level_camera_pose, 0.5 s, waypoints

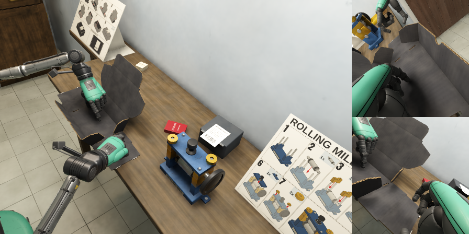R -156 698 533, 0 93 36, 50 -31 81, 37, tips 15 11 114, 15 83 114, 6 43 74, -10 40 66, -22 39 59. L -279 723 763, 1 100 0, -62 1 78, 57, tips 15 3 124, 15 -94 125, 6 -44 74, -10 -41 66, -21 -39 59. Base. Camera 1559, 5 69 72, 100 -7 0
R461674383500593536550469581037t500500500i500500500m500500500r500500500l500500500 L430681441501600500438501578057t500500500i500500500m500500500r500500500l500500500 B500500500

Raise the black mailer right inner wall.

R461685380511593535526463589037 L430685441499600501438499578041t499495501i500501500
